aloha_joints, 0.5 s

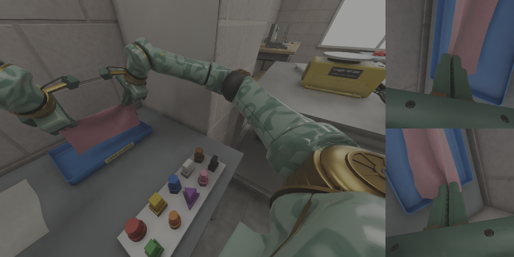R joints 109 40 -77 83 -124 82 -78, 717 -195 177, 54 26 -80, 82 6 57, 2. L joints 123 10 -99 73 -122 75 -42, 703 -14 175, 58 -18 -80, -82 -6 -58, 2. Torso joints 176. Base. Camera 205 -60 417, 55 -54 -63, -70 -71 0
[2.155, 0.167, -1.732, 1.278, -2.123, 1.310, -0.729, 0.02, 1.908, 0.692, -1.348, 1.441, -2.169, 1.430, -1.360, 0.02, 0.176, 0.000, 0.000, 0.000]

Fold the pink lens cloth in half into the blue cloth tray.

[2.120, 0.145, -1.753, 1.161, -2.163, 1.249, -0.738, 0.00, 1.875, 0.563, -1.325, 1.218, -2.138, 1.311, -1.477, 0.00, 0.176, 0.000, 0.000, 0.000]
